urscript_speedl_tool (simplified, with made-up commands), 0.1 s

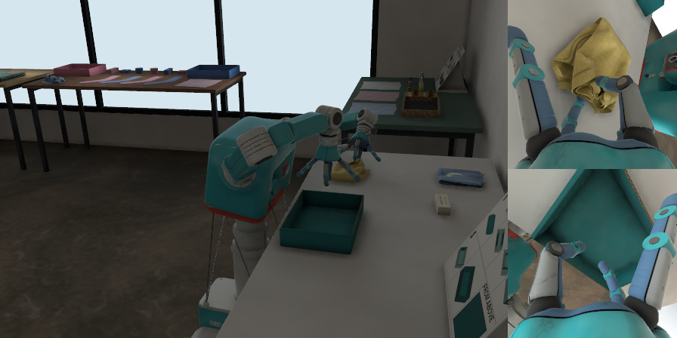R 216 638 1554, 0 100 -1, -28 -1 -96, 32, tips 0 -23 123, 97 0 108, 0 23 123, -96 0 109. L 394 734 2004, -34 64 -69, -28 -77 -58, 18, tips 0 16 123, 95 0 110, 0 -16 123, -90 0 114. Base. Camera 781, -1 35 94, 100 4 0

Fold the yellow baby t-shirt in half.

right: speedl(in_tool([0.000, 0.000, 0.000, 0.00, 0.00, 0.00]), a=5)
right: rq_move(190)
right: set_thumb([0.000, 0.000, 0.000])
right: set_index([0.000, 0.000, 0.000])
right: set_middle([0.000, 0.000, 0.000])
right: set_ring([0.000, 0.000, 0.000])
left: speedl(in_tool([-0.001, -0.032, -0.041, 0.30, 0.00, 0.00]), a=5)
left: rq_move(251)
left: set_thumb([0.000, -0.041, -0.010])
left: set_index([-0.021, 0.000, 0.029])
left: set_middle([0.000, 0.053, -0.022])
left: set_ring([0.027, 0.000, 0.027])
set_base([0.000, 0.000, 0.00])
